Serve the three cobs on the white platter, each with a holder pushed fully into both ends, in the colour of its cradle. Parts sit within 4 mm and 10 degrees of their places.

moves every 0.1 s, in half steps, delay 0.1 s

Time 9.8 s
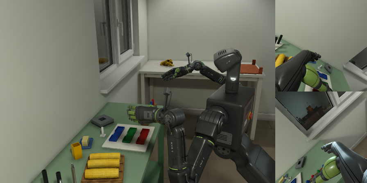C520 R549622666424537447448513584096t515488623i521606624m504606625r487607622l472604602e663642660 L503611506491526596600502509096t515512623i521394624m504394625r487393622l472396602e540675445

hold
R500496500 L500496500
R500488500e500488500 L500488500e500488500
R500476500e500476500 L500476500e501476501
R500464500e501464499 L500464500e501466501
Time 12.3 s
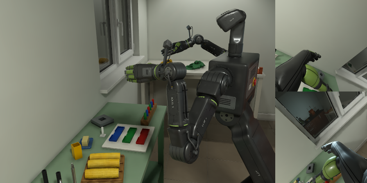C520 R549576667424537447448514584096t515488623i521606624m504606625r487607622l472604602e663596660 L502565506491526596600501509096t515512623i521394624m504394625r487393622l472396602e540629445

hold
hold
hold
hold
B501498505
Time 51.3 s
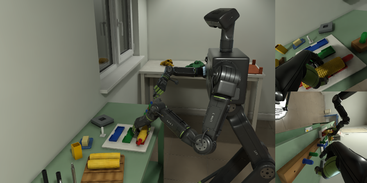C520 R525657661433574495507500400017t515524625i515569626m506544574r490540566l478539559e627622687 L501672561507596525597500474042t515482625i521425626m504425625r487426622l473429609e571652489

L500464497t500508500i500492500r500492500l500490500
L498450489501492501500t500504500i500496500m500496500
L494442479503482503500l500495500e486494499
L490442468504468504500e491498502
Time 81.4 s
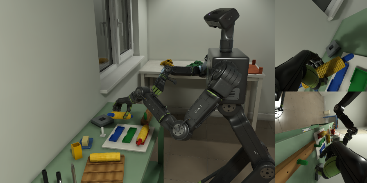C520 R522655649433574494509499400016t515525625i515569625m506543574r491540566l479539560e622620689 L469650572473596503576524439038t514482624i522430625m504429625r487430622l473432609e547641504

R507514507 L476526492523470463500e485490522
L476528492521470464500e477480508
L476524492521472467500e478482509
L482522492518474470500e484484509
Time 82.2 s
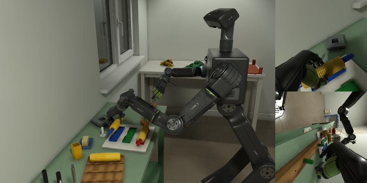C520 R522657650433574495507500400016t515525625i515569625m506543574r491540566l479539560e623621689 L462660571508596525596500470038t514482625i522430625m504430625r487430622l473432609e541636507

hold
hold
Lt502470492i499516496
hold
R502498496 L502496496
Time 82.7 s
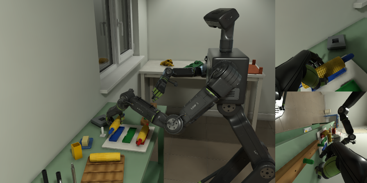C520 R522657650433574495508500400016t515525625i515569625m506543574r491540566l479539560e623621689 L462660571508597525596500471038t515482625i522430625m504430625r487430622l473432609e541635507

R500496494
R502496496
L500496497
hold
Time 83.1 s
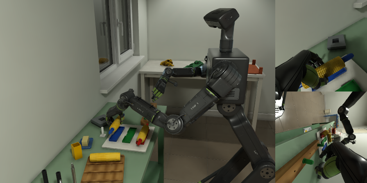C520 R522657650433574495508500400016t515525625i515569625m506543574r491540566l479539560e623621689 L462660571508597525596500471038t515482625i522430625m504430625r487430622l473432609e541635507

hold
L501508499
L501522499499498501500
L501536499497496500500
L499540499497494500500
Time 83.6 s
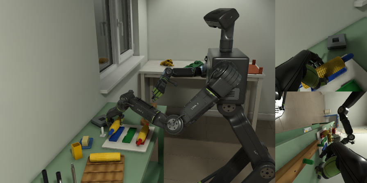C520 R522657650433574495507500400016t515525625i515569625m506543574r491540566l479539560e623621689 L462663571507597524596500471038t515482625i522430625m504430625r487430622l473432609e542637508

L500538497
L503530497499498501500
L503520497
L501510499
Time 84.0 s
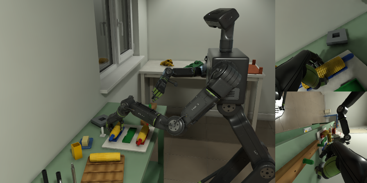C520 R522657650433574495507500400016t515525625i515569625m506543574r491540566l479539560e623621689 L462672571506597523597500474038t515482625i522430625m504430625r487430622l473432609e544638509

L500502497
hold
L503500497
hold
Lt501478495i500512497m500505499r500504499
Lt500492499i500504499m500502499r500501500l500501500
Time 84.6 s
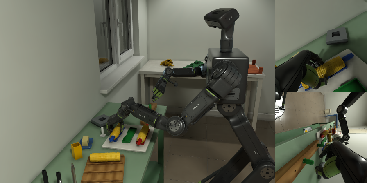C520 R522657650433574495507500400016t515525625i515569625m506543574r491540566l479539560e623621689 L461673571506597523597500474038t515482625i522429625m504429626r487430622l473432609e544639509

L503496497t500501500i500499500m500499500r500499500l500499500
L501494499t500503500i500497500m500497500r500497500l500496500
L501490499t500505500i500495500m500495500r500495500l500495500
L501476499t500508500i500490500m500490500r500488499l500488500
L502462496t500504500m500492500r500490499l500487500
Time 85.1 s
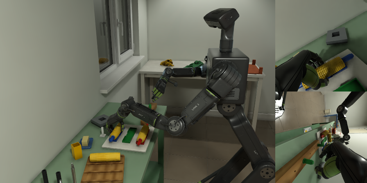C520 R522657650433574495507500400016t515525625i515569625m506543574r491540566l479539560e623621689 L462671571506597523597500474049t515488625i522423626m504423626r487424622l473426609e543638509

L502450487501492501500t500501500i499495500
L505444479503480503500t500498500r501499500
L507444469506468503500
L512446459507458505500
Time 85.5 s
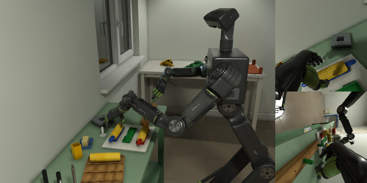C520 R522657650433574495508500400016t515525625i515569625m506543574r491540566l479539560e623621689 L462659567501597526599502488055t515488625i521418626m504418626r488418622l473416609e544638507

L513454452508452506500
L514464447508450506500
L515474440507450505500
L517482436507448505500
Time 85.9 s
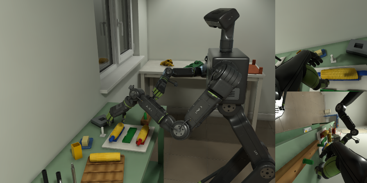C520 R522657650433574495508500400016t515525625i515569625m506543574r491540566l479539560e623621689 L465651556486594529596507526055t515488625i521418626m504418626r488418622l473416609e549643505

L518486434505448506500
L516488434505450506500e520514495
L516494434507450505500e519514497
L517500433507448505500e521514502
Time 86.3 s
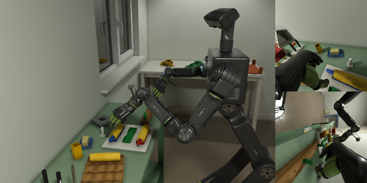C520 R522657650433574495507500400016t515525625i515569625m506543574r491540566l479539560e623621689 L468648541470592526579508561055t515488625i521418626m504418626r488418622l473416609e555647503

L517508436507448505500e524514505
L517512438505450506500
L518518437505450506500
L517518436508448506500
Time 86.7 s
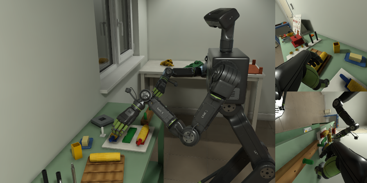C520 R522657650433574495508500400016t515525625i515569625m506543574r491540566l479539560e623621689 L471651527457589517549507587055t515488625i521418626m504418626r488418622l473416609e560650505

L515518437508448506500
L515518440507450505500
L514516441505454506500e504504507
L514514447504458504500e501502504
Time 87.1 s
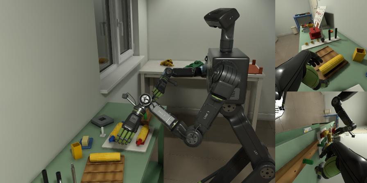C520 R522657650433574495507500400016t515525625i515569625m506543574r491540566l479539560e623621689 L473655513449586505513502599055t515488625i521418626m504418626r488418622l473416609e563652507

L510510461504468502500
L505506476504480502500
L503502489
L503500494
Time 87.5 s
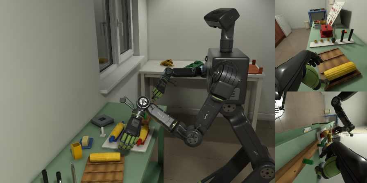C520 R522657650433574495508500400016t515525625i515569625m506543574r491540566l479539560e623621689 L475657507447585498496499600055t515488625i521418626m504418626r488418622l473416609e563652508

hold
hold
R497504497 L487504498500500494500
R492512497 L470510497499500487500
R486522497 L449518498501500480500
